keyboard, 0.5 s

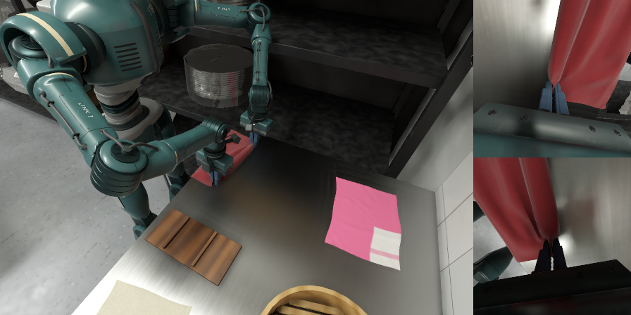R -52 649 574, -1 100 1, 82 1 -57, 6. L 85 649 768, -1 100 2, -83 -1 56, 4. Base. Camera 1522, 2 69 73, 100 -3 0

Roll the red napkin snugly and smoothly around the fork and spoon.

R> d1 r15 s1 k1 l1 x6 L> d1 r15 s1 k1 l1 x4
